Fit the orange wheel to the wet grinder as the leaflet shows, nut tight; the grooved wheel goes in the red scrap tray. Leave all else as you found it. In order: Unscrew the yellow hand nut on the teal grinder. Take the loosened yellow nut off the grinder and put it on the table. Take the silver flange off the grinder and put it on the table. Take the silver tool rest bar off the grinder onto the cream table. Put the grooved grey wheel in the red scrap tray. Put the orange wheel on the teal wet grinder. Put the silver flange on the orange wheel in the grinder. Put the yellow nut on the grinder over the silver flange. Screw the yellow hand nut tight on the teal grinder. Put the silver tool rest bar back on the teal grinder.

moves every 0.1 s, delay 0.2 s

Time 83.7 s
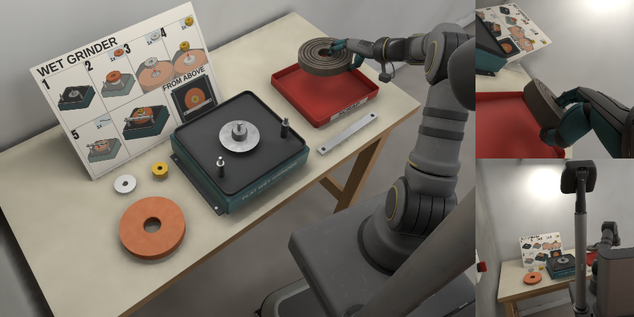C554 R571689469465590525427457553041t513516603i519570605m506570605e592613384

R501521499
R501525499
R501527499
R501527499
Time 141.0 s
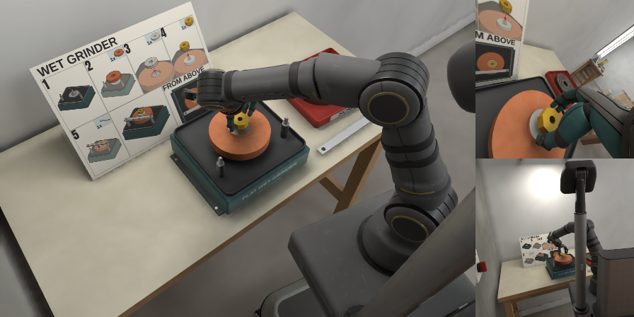C554 R502681409500600500548500588050t513508604i520570605m505571605e557606358

R501500500500437501500
R501499500500446501500
R501499501500455501500
R501499502499460501500
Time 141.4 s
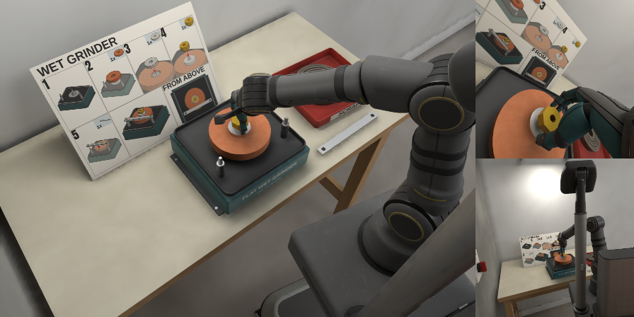C554 R502681408501600500471501596050t513508604i520570605m505571605e571599350

R500499502500463501500
R500498503500465501500
R500498503501465501500
R500499502500464501500
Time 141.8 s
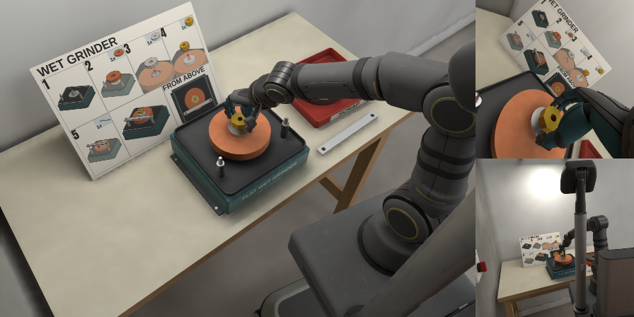C554 R502681408501600499430501571050t513508604i520570605m505571605e576598348

R499499501500457501500
R499499500500450501500
R498498501500442502500
R499498501500436502500
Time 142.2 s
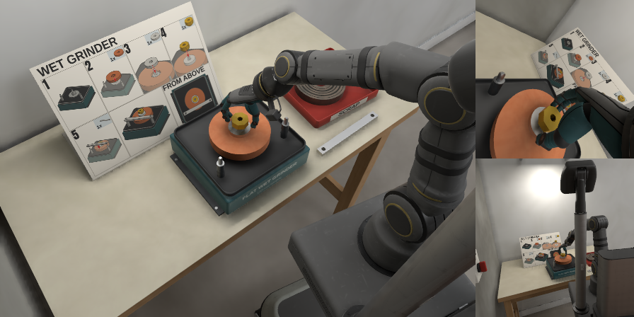C554 R502681409501600500406501533050t513508604i520570605m505571605e576598351

R500499501499433501500
R501500501499431501500
R501501501500431500500
R501501501500431500500t500501500i500498500m500499500
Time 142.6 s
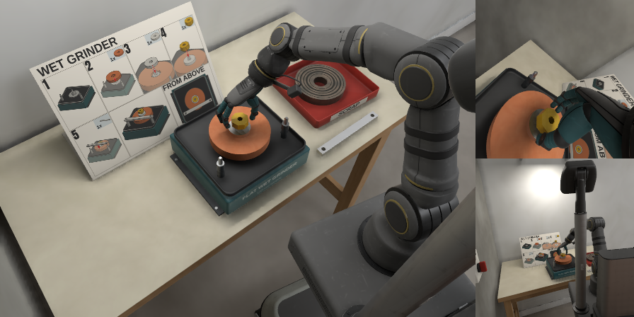C554 R502680409500600500409500459050t513508604i520570605m505571605e572603365

R501501501500432500500t500507500i500493500m500493500
R502500501500433499500t500511500i500489500m500489500
R501501501500444499500t500508499i499497500m500497499
R501501500500459499500t501520496i499492499m500492498
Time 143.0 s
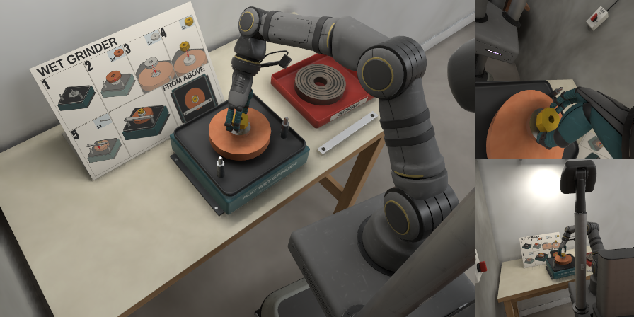C554 R502681409499600500468500405042t513512605i520566605m505567605e564614381

R501501500500476499500t503533489i498484496m500486495
Rt503537485i498480494m500482493
R501501500500512500500t504538484i498478494m500481493
R501500499500537500500t504537484
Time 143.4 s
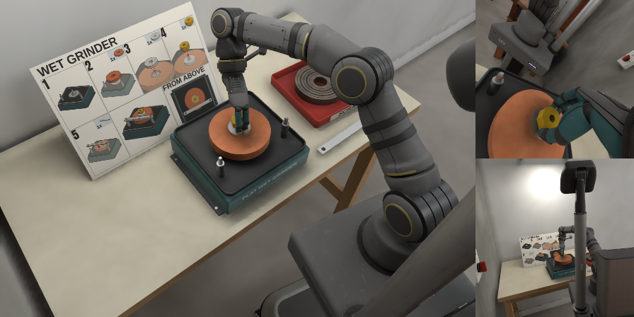C554 R502681409500600500514500401032t513518604i520563605m505563605e555624385

R501500499500557500500t504535486i498480495m499482494
R501500500500566499500t505532488i498483495m499485495
R501500500500569499500t505527492i498487497m499488497
R501500500499570500500t505521495i498490498m500492498
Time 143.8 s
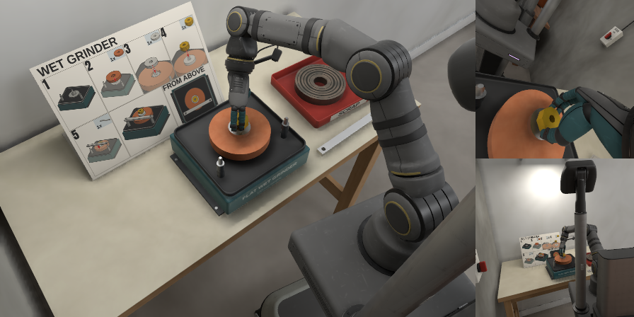C554 R502681409499600500472500404032t511517604i521561605m505562604e560619384

R501500500499570500500t504515497i498493499m500494499
R501501500499570500500t504512498i498495499m500496499
R501501500500569500500t503511498m500497499
R501501500500569500500t503514497i499494499m500496499
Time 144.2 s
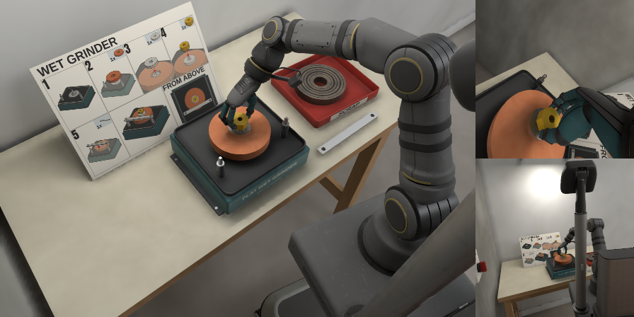C554 R502681409500600500411500455033t512516605i521561605m505562605e571606371

R502501500500561500500t504520495i499491498m500493498
R501501500500550500500t505526492i498487497m500490497
R501501500500541500500t505529491i498485496m500487496
R501500500500537500500i498484496
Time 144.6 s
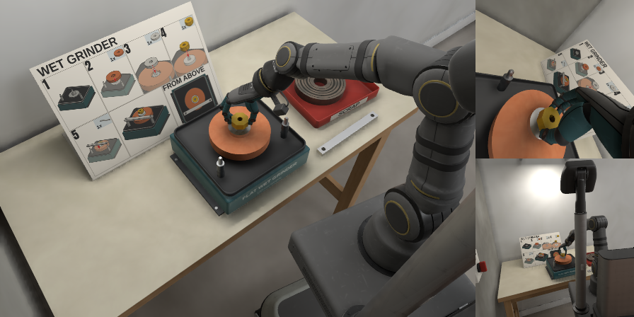C554 R502681409501600499405501530033t512517604i521562605m504562605e575599355

R500500500501535500500
R500501500501535500500t504526492i498485497m500488497
R500501500501534501500t504524493i498486497m501489497
R500500500501535501500t504522494i498487497m501490498
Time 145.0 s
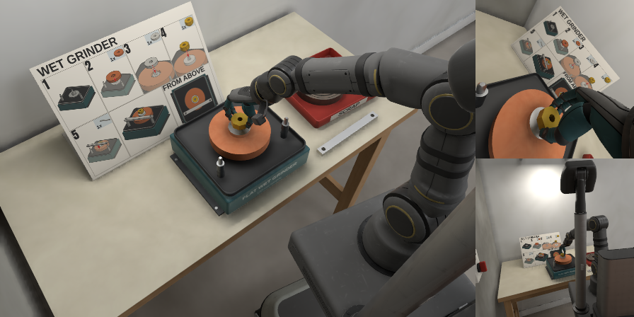C554 R502681409501600499426501567032t513517604i521562605m504562605e576598349

R500501500500543500500t504521494m500491497
R500500501500554500500t503520495i498488498m500491498
R500500501501563500500t503519495i498488497
R500500501502568500500m500492498
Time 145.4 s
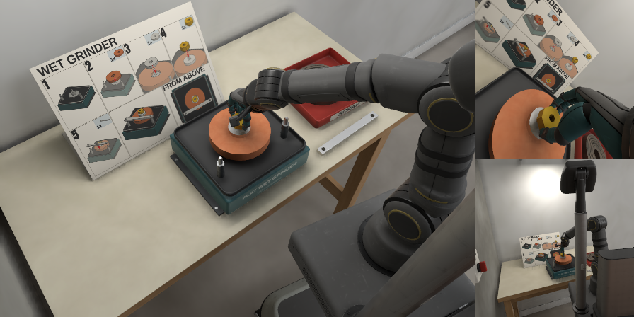C554 R502681409500600499463502593032t513517604i521562605m505562605e574598349

R500500501502569500500t503519495
R500500501501569500500i498490498m500493498
R500500501500569499500t503521495
R500500501500569499500i498489498m500492498
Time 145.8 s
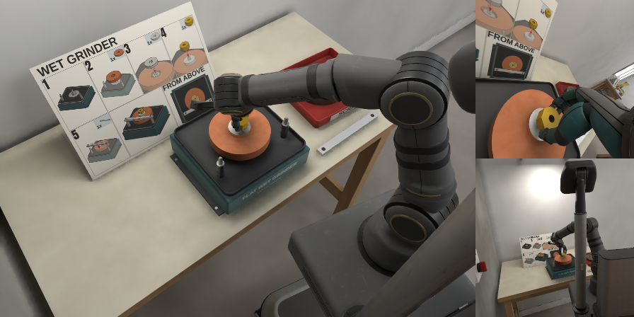C554 R502681409499600499541501591033t513516604i521561605m505561605e563602355

R500500501500569499500
R500500501501568499500t504520495i499490498m500493498
R501500501500558499500t502509498i499495499m500497499
R501500501500542499500t500499500i500500499m501500500
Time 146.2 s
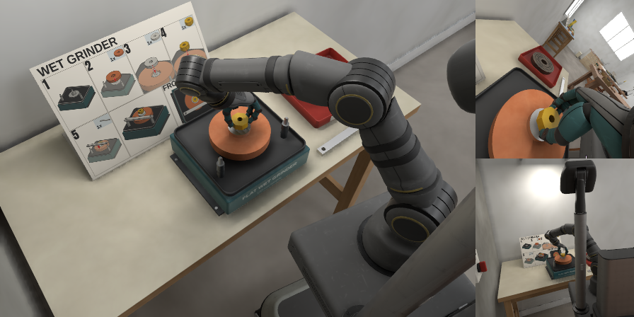C554 R502681409499600499595501532033t512516604i520562605m505561605e548613364

R501499501500525500500i500501500m500501500
Rt500499500i500502500m500502500
Rt501498500i500502500m500502500
R501500501t501496500i500504500m500503500
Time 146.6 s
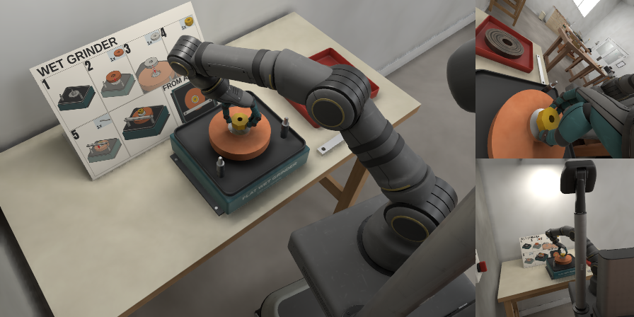C554 R502681409500600500599500486037t511514604i520563605m505563605e542622370

Rt501492500i500507500m500506500
Rt501495500i500505500m500506500
hold
R501499501500494500500
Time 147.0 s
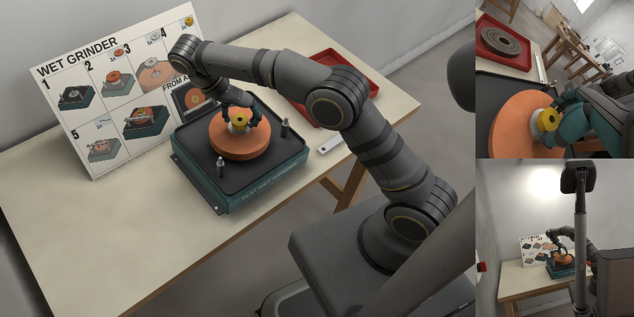C554 R502681409500600500599500484047t512509604i520569605m505568605e541622370

R501500501500473500500
R501500500500452500500e517474483
R501499500500438500500
R501498500500433501500
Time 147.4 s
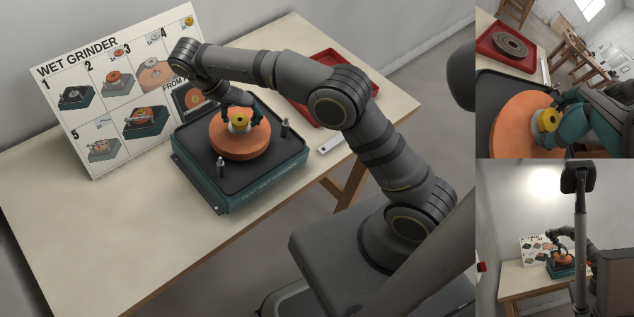C554 R502681409500600500600500501050t513508604i520570605m505571605e542621369

R501499500500432501500
R501499500501432500500
R501499500501432500500
R501499500500432500500
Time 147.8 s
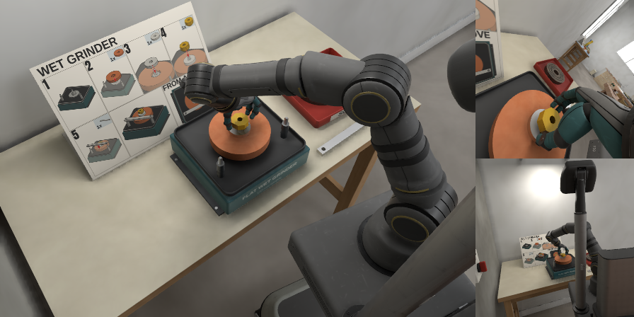C554 R502681409500600499569501572050t513508604i520570605m505571605e552609362

R501499500500432501500
R501499500500435501500
R501499500500443501500
R501499501500453501500
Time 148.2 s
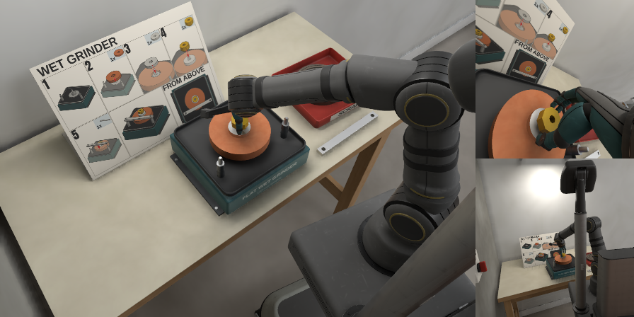C554 R502681409500600499494501600050t513508604i520570605m505571605e567600353

R500499501499459501500
R500499502499462501500
R500499503500464501500
R500499503501465501500
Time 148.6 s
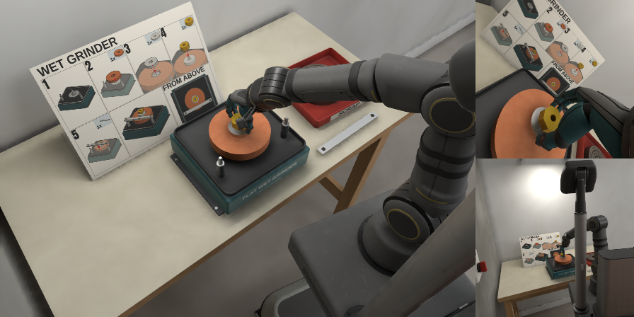C554 R502681408501600499440501580050t513508604i520570605m505571605e575598348

R500499502501465501500
R500499501500460501500
R499499501500451501500
R498498501500443502500
